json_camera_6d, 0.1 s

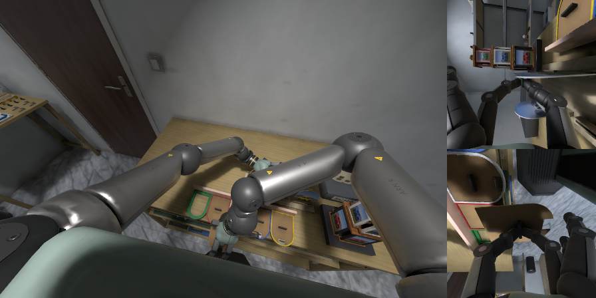R -9 310 553, -24 59 77, -15 76 -63, 0, tips 0 -12 143, 23 77 145, 0 6 146, -23 77 145. L 267 150 672, 77 56 -29, -11 57 81, 1, tips 0 11 145, 23 -102 129, 0 -7 147, -23 -102 129. Base. Head 11 50. Camera 743, 0 -64 -77
{"right": {"position": [-0.009, 0.310, 0.553], "rotation": [0.959, 0.269, 0.093, -0.152, 0.760, -0.632], "gripper": 0.000, "thumb": [0.000, -0.012, 0.143], "index": [0.023, 0.077, 0.145], "middle": [0.000, 0.006, 0.146], "ring": [-0.023, 0.077, 0.145]}, "left": {"position": [0.267, 0.150, 0.672], "rotation": [-0.627, 0.596, -0.502, -0.108, 0.572, 0.813], "gripper": 0.001, "thumb": [0.000, 0.011, 0.145], "index": [0.023, -0.102, 0.129], "middle": [0.000, -0.007, 0.147], "ring": [-0.023, -0.102, 0.129]}, "base": [0.000, 0.000, 0.000], "head": [0.196, 0.872]}

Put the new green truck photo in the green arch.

{"right": {"position": [-0.009, 0.310, 0.553], "rotation": [0.959, 0.268, 0.092, -0.152, 0.760, -0.631], "gripper": 0.000, "thumb": [0.000, 0.001, 0.137], "index": [0.023, 0.077, 0.146], "middle": [0.000, -0.014, 0.136], "ring": [-0.023, 0.078, 0.145]}, "left": {"position": [0.266, 0.141, 0.662], "rotation": [-0.628, 0.595, -0.502, -0.108, 0.572, 0.813], "gripper": 0.000, "thumb": [0.000, 0.002, 0.141], "index": [0.023, -0.096, 0.134], "middle": [0.000, 0.004, 0.140], "ring": [-0.023, -0.096, 0.135]}, "base": [0.000, 0.000, 0.000], "head": [0.196, 0.872]}
